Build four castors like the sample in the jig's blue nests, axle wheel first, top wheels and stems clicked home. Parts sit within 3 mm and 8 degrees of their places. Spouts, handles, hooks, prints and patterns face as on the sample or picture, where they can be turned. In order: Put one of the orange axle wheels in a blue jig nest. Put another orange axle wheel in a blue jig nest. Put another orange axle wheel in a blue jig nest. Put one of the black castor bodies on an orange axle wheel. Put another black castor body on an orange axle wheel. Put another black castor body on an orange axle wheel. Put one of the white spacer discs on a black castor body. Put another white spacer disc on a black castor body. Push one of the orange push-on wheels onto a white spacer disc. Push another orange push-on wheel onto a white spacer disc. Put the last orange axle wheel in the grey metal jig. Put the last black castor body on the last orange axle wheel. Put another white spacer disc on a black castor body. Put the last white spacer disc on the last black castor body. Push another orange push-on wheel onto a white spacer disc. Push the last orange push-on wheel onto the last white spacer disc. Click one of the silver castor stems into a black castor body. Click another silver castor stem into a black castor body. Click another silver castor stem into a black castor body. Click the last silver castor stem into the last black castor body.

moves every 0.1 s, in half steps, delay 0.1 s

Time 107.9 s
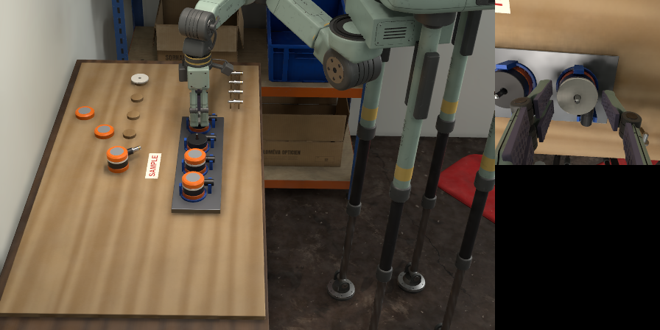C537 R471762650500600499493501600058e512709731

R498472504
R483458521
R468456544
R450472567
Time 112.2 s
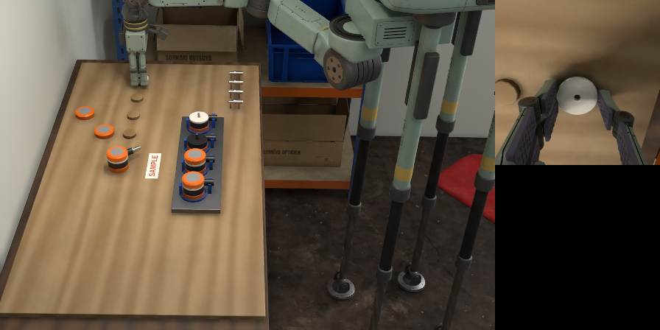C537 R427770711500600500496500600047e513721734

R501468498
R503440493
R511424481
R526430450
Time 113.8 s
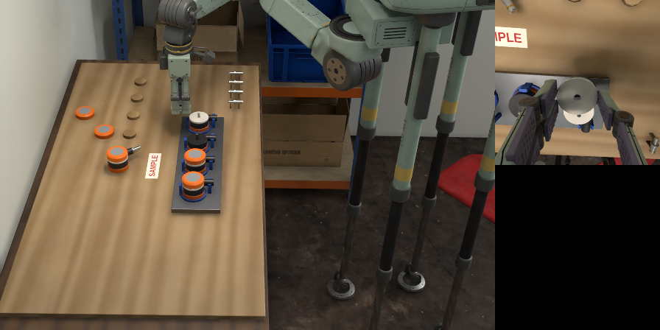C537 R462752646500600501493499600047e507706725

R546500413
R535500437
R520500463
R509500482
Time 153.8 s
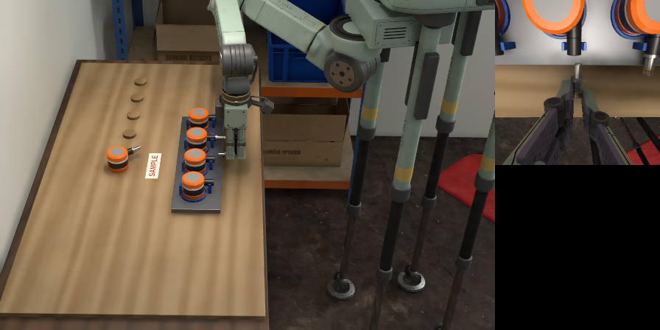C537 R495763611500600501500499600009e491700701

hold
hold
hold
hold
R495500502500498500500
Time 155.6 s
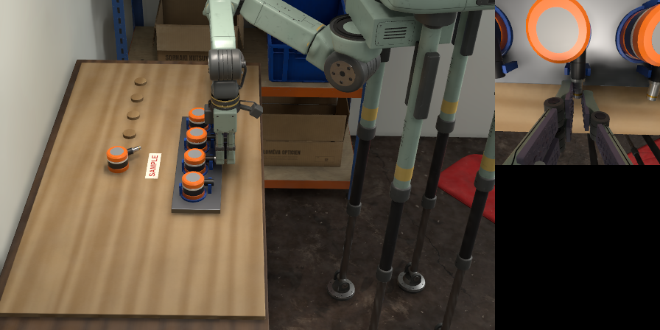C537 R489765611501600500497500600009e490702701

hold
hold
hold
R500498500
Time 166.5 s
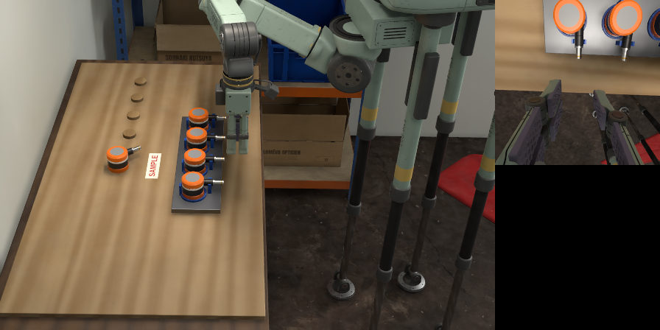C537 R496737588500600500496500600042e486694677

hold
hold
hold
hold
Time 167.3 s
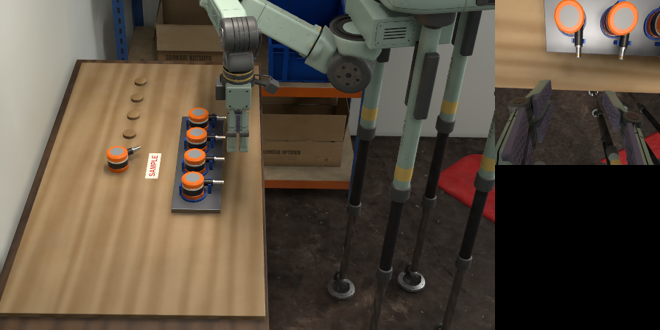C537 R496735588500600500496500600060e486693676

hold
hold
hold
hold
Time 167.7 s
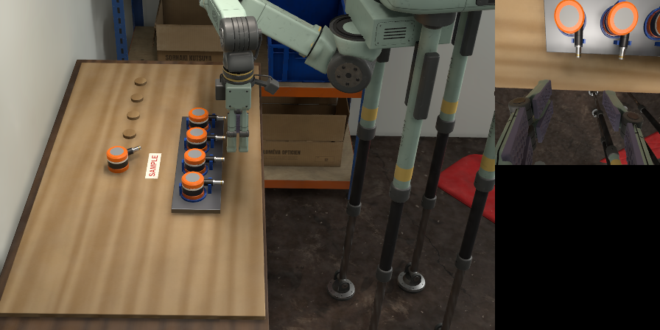C537 R496735588500600500496500600060e486693676

done
